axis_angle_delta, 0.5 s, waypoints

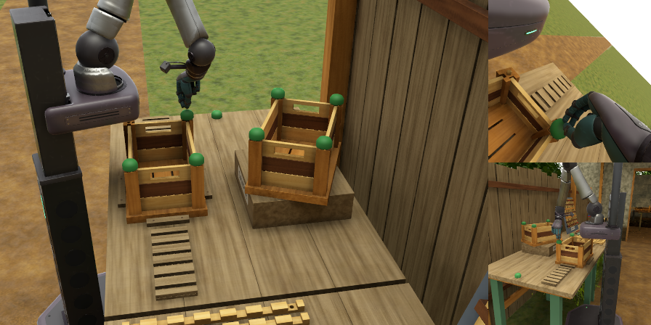R 319 24 215, 0 0 -100, 0 100 0, 0, tips 16 43 121, 23 56 124, 6 55 123, -10 40 64, -21 39 58. Base. Camera -212 -1546 977, 36 78 -51, 91 -42 1

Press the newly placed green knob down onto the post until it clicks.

position: -0.2 0.0 -2.1; rotation: 0.88 0.48 0.00 0.5; gripper: 1.2; thumb: -0.1 -0.9 0.3; index: 0.0 0.4 0.2; middle: 0.0 0.5 0.2; ring: 0.0 0.0 0.1; little: 0.0 0.0 0.1
base: 0.0 0.0 0.0
